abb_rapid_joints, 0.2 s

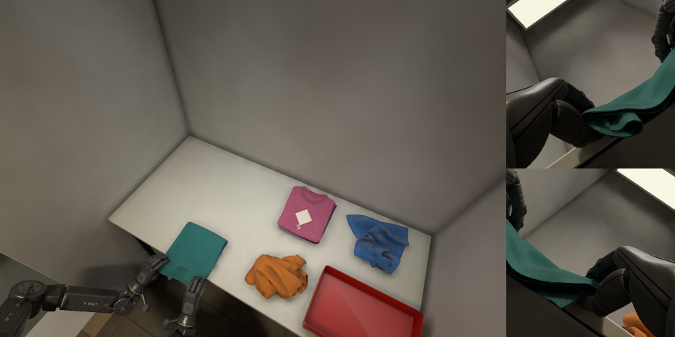R joints 27 15 -71 81 -92 -52 121, 551 49 12, 89 29 -34, 33 10 94, 18, tips 13 24 104, 17 53 105, 3 55 105, -11 49 102, -23 51 92. L joints 33 50 -83 95 -84 -65 137, 541 197 11, 93 -15 -34, -34 6 -94, 16, tips 13 -24 104, 17 -52 106, 4 -54 105, -10 -48 102, -23 -49 92. Torso joints 672. Base. Camera 419 -300 1069, 52 34 -78, 54 -84 -1
T_ROB_R: MoveAbsJ [27.4,15.2,-71.1,81.1,-91.6,-51.8,121.2], vmax, fine, tool0;
T_ROB_R: g_MoveTo 17.6;
T_ROB_R: Set_thumb [12.8,23.6,103.7];
T_ROB_R: Set_index [17.5,53.1,104.8];
T_ROB_R: Set_middle [3.4,54.6,104.5];
T_ROB_R: Set_ring [-10.6,49.2,102.2];
T_ROB_R: Set_little [-23.2,50.7,91.7];
T_ROB_L: MoveAbsJ [33.0,49.8,-82.7,95.2,-84.3,-65.3,137.2], vmax, fine, tool0;
T_ROB_L: g_MoveTo 16.4;
T_ROB_L: Set_thumb [12.6,-23.7,104.1];
T_ROB_L: Set_index [17.2,-52.0,105.5];
T_ROB_L: Set_middle [3.7,-53.6,105.3];
T_ROB_L: Set_ring [-10.2,-48.1,102.4];
T_ROB_L: Set_little [-23.3,-49.4,91.9];
Set_torso [671.6];
Set_base [0.0,0.0,0.0];

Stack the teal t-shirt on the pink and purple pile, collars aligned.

T_ROB_R: g_MoveTo 13.7;
T_ROB_R: Set_thumb [12.7,27.4,103.9];
T_ROB_R: Set_index [17.5,51.1,104.8];
T_ROB_R: Set_middle [3.4,53.6,104.8];
T_ROB_R: Set_ring [-10.6,49.8,102.2];
T_ROB_R: Set_little [-23.1,51.3,91.7];
T_ROB_L: MoveAbsJ [32.9,49.7,-82.7,95.0,-84.4,-65.3,137.2], vmax, fine, tool0;
T_ROB_L: g_MoveTo 16.1;
T_ROB_L: Set_thumb [12.7,-23.8,104.0];
T_ROB_L: Set_index [17.2,-52.8,105.5];
T_ROB_L: Set_middle [3.7,-53.3,105.3];
T_ROB_L: Set_ring [-10.2,-49.0,102.4];
T_ROB_L: Set_little [-23.3,-50.3,91.9];
